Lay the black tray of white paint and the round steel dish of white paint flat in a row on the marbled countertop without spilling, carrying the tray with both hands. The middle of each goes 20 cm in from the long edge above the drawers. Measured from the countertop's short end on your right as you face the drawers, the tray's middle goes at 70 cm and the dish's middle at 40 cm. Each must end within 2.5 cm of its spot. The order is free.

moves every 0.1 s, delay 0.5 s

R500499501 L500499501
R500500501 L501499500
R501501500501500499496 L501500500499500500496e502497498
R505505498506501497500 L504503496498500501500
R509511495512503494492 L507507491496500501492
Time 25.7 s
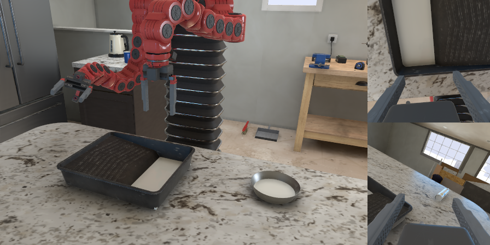C522 R405572479502507400404471496080e420588589 L481579462500600500408500539080e513513500

R512516492519504492500 L511512487495500502500
R513520490522506490500 L513515483494500503500
R513521490524507489492 L514516481493500504492
R513523491525509489500 L513516480493500503500
R512522492525510489500 L513516480493500503500
R513523492526511490492 L514517480493500503492
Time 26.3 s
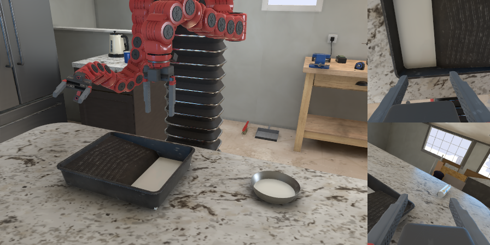C522 R406575478501516401403476495068e422587585 L483581460500600497408501539068e515513500

R515525491528513489500 L517520478492500504500
R518527490531515489492 L517521475490500504492
R520529490533518489500 L519521473489500504500e499559510
R519526491533519491496 L518520473489500504496e482574516
R516521494530518493500 L518520478490499504500e477574518
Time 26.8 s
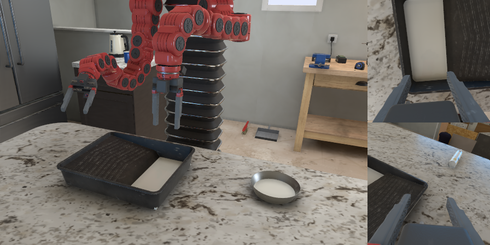C522 R412585473495550413400493502053e428579569 L488588451495599488408500539054e522517499

R512515497525516495500 L525524481492496503500e481561515
R508510500517511497500 L523525490495496502500e487545510
R505504501510507499500 L512513496e492523505
L503502499498500500500
R500498502
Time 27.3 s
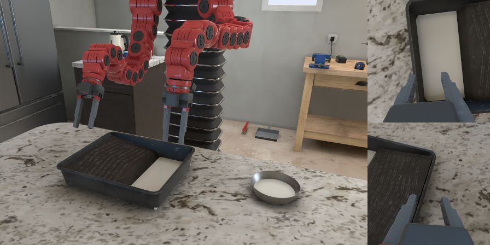C522 R420598468489585448403503526040e437562543 L492594439488596475409500542040e522532501

L500499502
R500499501
hold
hold
hold
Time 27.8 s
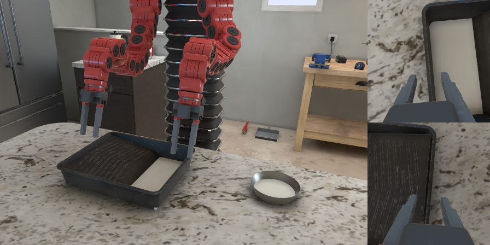C522 R423602467486594469408499539040e441555534 L499602435486594469408499539040e519544505

R500498501 L500498503
hold
L500498503
R499498501
L500498502
hold
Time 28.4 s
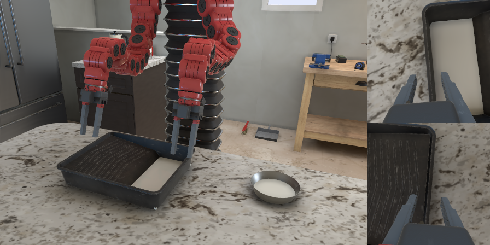C522 R423602467486594468408500539040e441555535 L499602435486594469408500539040e518544505

hold
R500500501500500499500 L499500501
R499503500 L499503500
R498510497 L498509497
R497516494 L497515494
R496521493 L496520493
R496521493 L496520493499500500500
R497516496 L498516496
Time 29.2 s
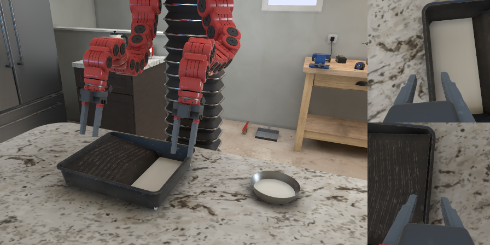C522 R423602467487594468408500539040e440555534 L499602435486594469408500539040e518545505

R499509498 L498508498
R499503501
hold
R500499501
R500499501500500500460 L500499501500500500460
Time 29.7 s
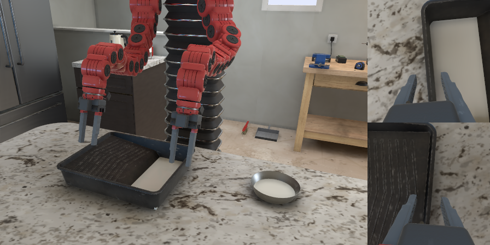C522 R421610464487594469408500539040e440556533 L497610432487594469408500539040e520547502

hold
hold
hold
hold
hold
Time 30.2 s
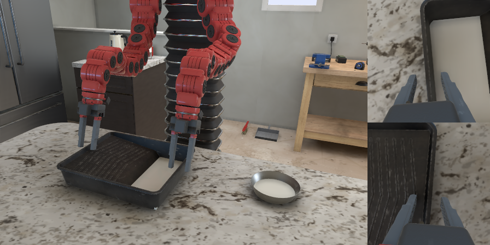C522 R421611464487594468408500539040e440557533 L497611431487594469408500539040e520547501

R500498501 L500497502
R500496501 L500496502
R501492501 L501491502
R501485501 L501485502
R502480502 L502479502
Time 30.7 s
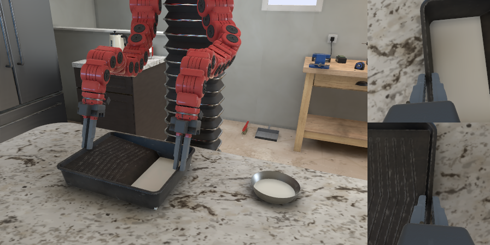C522 R421611464487594469408501539009e440557533 L497611431486594469408499539010e521547501

R503478502 L502477502499501499500
R503481502 L503480502
R502487501 L502486502
R500492501 L500491501
hold
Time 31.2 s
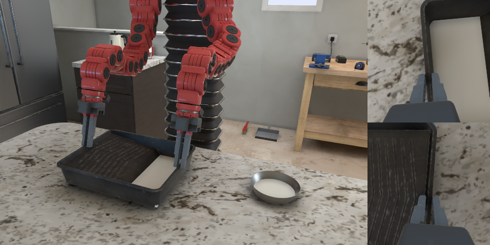C522 R421608464487594468408501539009e440555533 L497608431486594469408499539010e520546501

R499497502
L500498502499501498500
hold
hold
R500498501
